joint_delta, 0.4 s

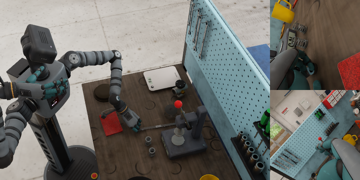R joints 111 54 -20 115 107 -87 121, 258 -94 636, 6 98 -18, 100 -7 -4, 96, tips 15 -12 123, 21 106 124, 4 106 125, -13 107 122, -28 104 102. L joints 49 59 -83 118 14 -60 48, 429 201 2, 16 31 -94, -90 43 -1, 13, tips 18 -27 107, 17 -67 107, 6 -43 74, -10 -40 66, -22 -39 60. Torso joints 808. Camera 921 -593 1481, -33 54 -77, 86 50 -2

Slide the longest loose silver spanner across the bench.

R500499499499499500499500 L483546471560482579429499t500500500i500501501m500500500r500500499l500500500
